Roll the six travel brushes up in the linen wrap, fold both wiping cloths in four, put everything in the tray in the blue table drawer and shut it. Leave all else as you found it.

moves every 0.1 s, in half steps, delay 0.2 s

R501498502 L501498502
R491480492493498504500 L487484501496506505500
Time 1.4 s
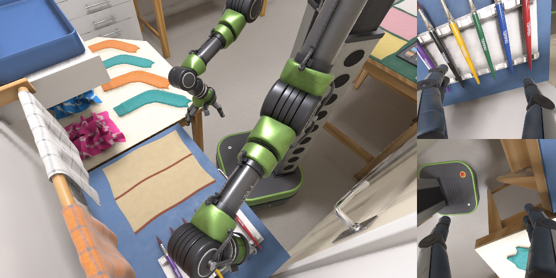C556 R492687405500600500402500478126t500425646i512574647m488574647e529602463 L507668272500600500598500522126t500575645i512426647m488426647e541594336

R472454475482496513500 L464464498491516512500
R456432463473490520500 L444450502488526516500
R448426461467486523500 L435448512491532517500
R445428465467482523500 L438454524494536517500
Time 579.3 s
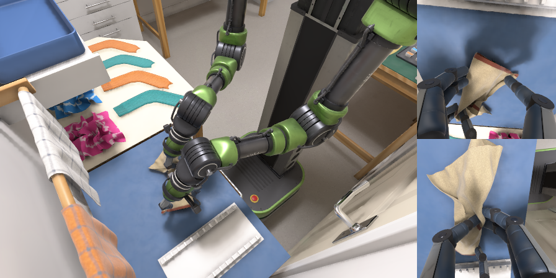C556 R473674345502600501581498558000t500483644i512497645m488499644e517633435 L474676316495599511418502442063t500540645i512461646m488461647e570632353

L500522503
L502514501
L502508501
hold
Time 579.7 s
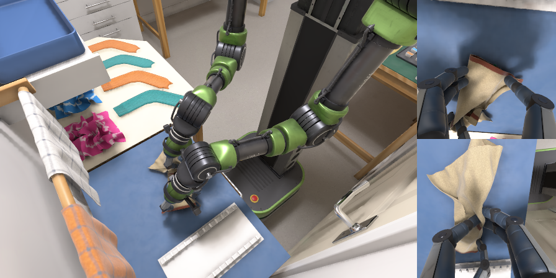C556 R473674345502600501581498558000t500483644i512497645m488499644e517633435 L474681316495599511418502442063t500540645i512461646m488461647e571633354

hold
hold
L503498502
L507498505
R502498504498500499500 L509498509
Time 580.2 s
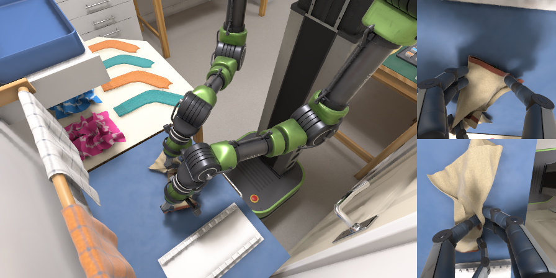C556 R473674345502600502581498558000t500483644i512497645m488499644e517633435 L474682316494599511418502442063t500540645i512461646m488461647e571633354

L514498512
R503498507498498499500 L515500513
L518500513
R503500507498498499500 L518500513
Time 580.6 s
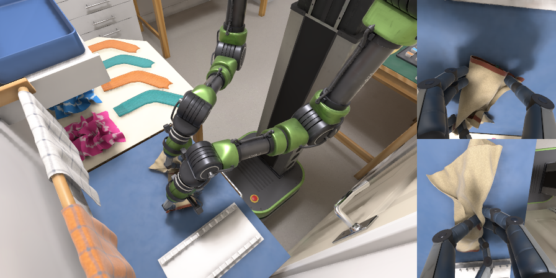C556 R474674346502600501581498558000t500483644i512497645m488499644e517633435 L476682317494599511418502442063t500541645i512461646m488461647e572633354

L520498514
R502498504498498499500 L520500514
R502498504 L518498516
R504498505498498499500 L517500514
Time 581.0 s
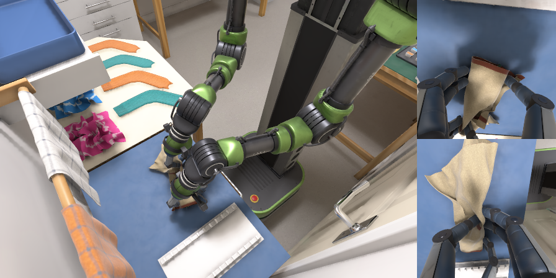C556 R474674346503600500580498559000t500483644i512497645m488499644e517633436 L479682320494599511418502442063t500541645i512461646m488461647e576633356

R503500507 L517500514
R504498508498498499500 L520500514
R504498508 L520498514
R507498507498498499500 L520498514
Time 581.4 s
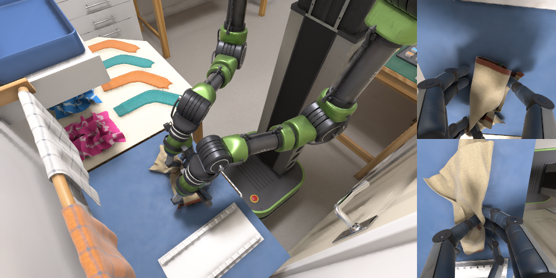C556 R474674347504600499580497560000t500483644i512497645m488499644e517633437 L482682322494599511418502442063t500541645i512461646m488461647e579634357

R507500507 L518500513
R507500510497498498500 L518500513
R507500510 L518498513
R507498510 L518498516
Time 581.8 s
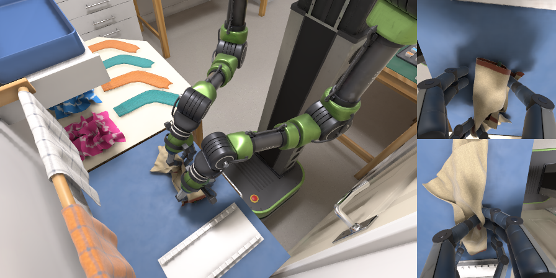C556 R475674348504600499579497561000t500483644i512497645m488499644e518633439 L485682324494599511418502442063t500541645i512461646m488461647e583634359

R510498510498500499500 L518498516
R512500511497498498500 L517500514
R511500513 L518500513
R511500513 L518500513
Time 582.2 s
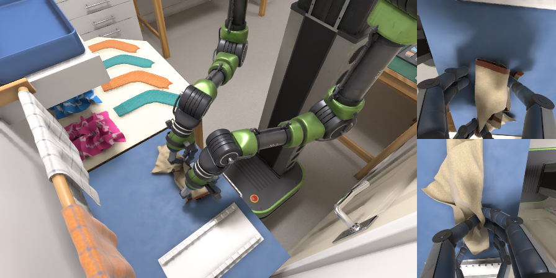C556 R476674350505600497579497562000t500483644i512497645m488499644e519634441 L488682327494599511418502442063t500541645i512461646m488461647e586634360

R511498513498498499500 L517498514
R511500513497498498500 L518498516
R511500513 L520500514
R511500513496500499500 L520500514
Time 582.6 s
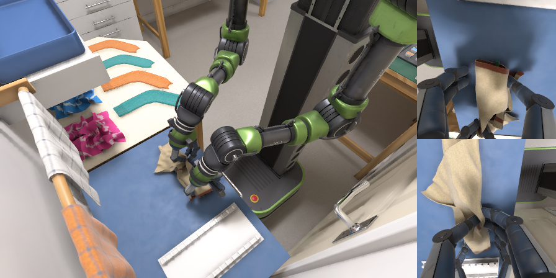C556 R478674352506600496578498563000t500483644i512497645m488499644e520634444 L491682329494599511418502442063t500541645i512461646m488461647e589634361

R511498513 L518498513
R511500513498498499500 L517498514
R510500510498498499500 L515498513
R507500507 L513500509
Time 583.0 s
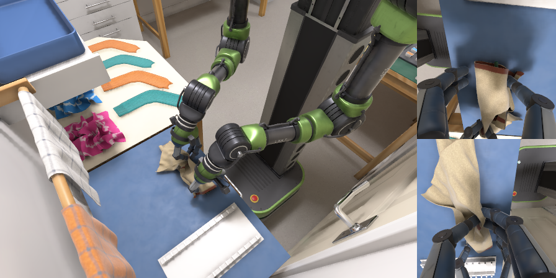C556 R480675354507600494578498563000t500483644i512497645m488499644e521634447 L494682331494599511418502442063t500541645i512461646m488461647e593634362

R505498506498500499500 L510500507
hold
hold
hold
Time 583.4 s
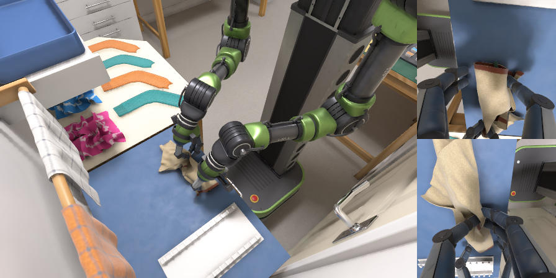C556 R481675355508599493577498563000t500483644i512497645m488499644e522634449 L496682333494599511418502442063t500541645i512461646m488461647e596634363

R502500501
R503500502
R505500503500498500500
R507500505 L500498500
R508500506 L498498499
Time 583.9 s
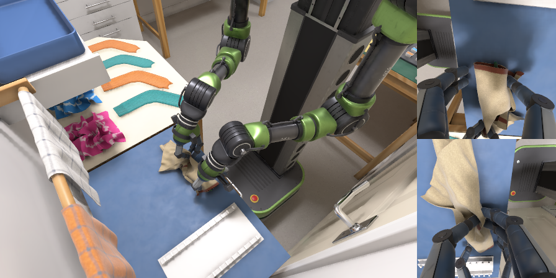C556 R481675355508599493577498563000t500483644i512497645m488499644e522634449 L496682333494599511418502442063t500541645i512461646m488461647e596634363

R510500507500498500500 L497500498
R511500508 L497500498
R511500508499498502500 L497500498
R511500508499498502500 L497498498
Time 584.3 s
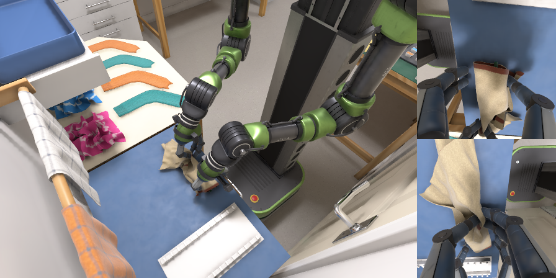C556 R483675356508599493576498565000t500483644i512497645m488499644e523634451 L496682332494599511418502442063t500541645i512461646m488461647e595634363

R510500507500496500500
R510500507 L497498500
R508500506 L497500500
R505500506
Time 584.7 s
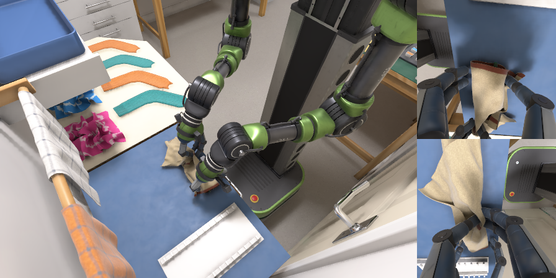C556 R484675357508599493576499566000t500483644i512497645m488499644e523634452 L495682332494599511418502442063t500541645i512461646m488461647e594634363

L500498500
hold
R502498501
hold
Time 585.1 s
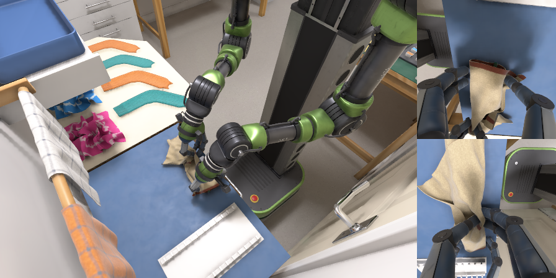C556 R485675358508599493575498566000t500483644i512497645m488499644e524634453 L495682332494599511418502442063t500541645i512461646m488461647e594634363

hold
R497498498500504500500
R493500495500506500500
R490500493500506500500
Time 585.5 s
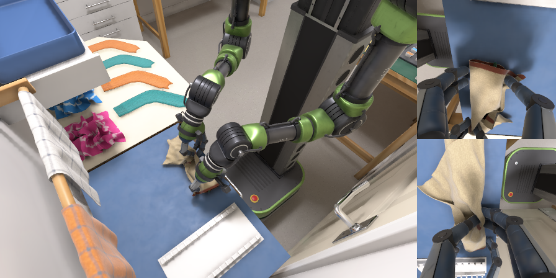C556 R485675358508599493575498566000t500483644i512497645m488499644e523634453 L495682332494599511418502442063t500541645i512461646m488461647e594634363

R489502492
R489502492
R489500492
R490498493
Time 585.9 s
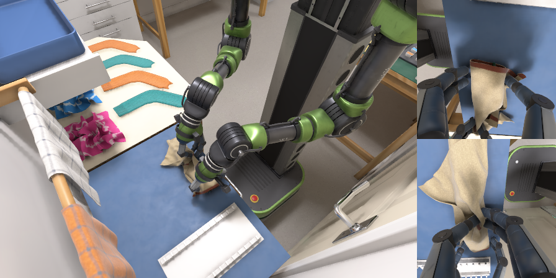C556 R483676357508599493577498564000t500483644i512497645m488499644e523634451 L494682332494599511418502442063t500541645i512461646m488461647e594634363

R493498495
hold
hold
hold
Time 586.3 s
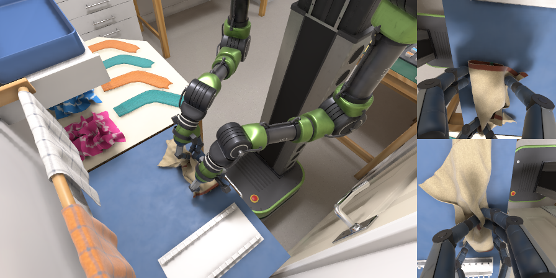C556 R481676355508599493577498564000t500483644i512497645m488499644e522634449 L494682332494599511418502442063t500541645i512461646m488461647e594634363

Ri500497499m500499500 L500496500
Rt500499500i500506501m500507502 L501492498
Rt500494502i500520502m500519503 L501490498
Rt500491502i500521501m500524502 L501490498
